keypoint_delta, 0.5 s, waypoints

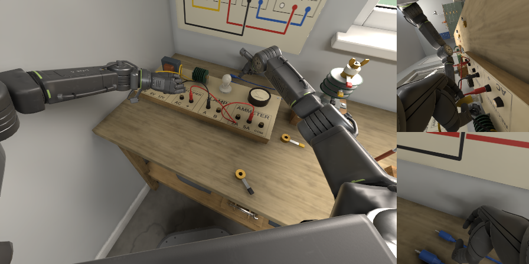R 194 451 655, -43 87 24, 49 0 87, 13, tips 14 21 91, 14 58 92, 5 36 62, -8 34 55, -18 33 50. L -60 383 477, 57 48 67, -80 14 58, 2, tips 14 -28 90, 16 -47 91, 5 -38 53, -9 -35 47, -18 -35 42. Base. Camera 483, 0 81 58, 100 0 0

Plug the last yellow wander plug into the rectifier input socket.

R500500500498501497503501504t499500500i500500500m500500500r500500500l500500500 L496528521521478498512483500t503481489i504518488m500500500r500500500l500500500 B500500500
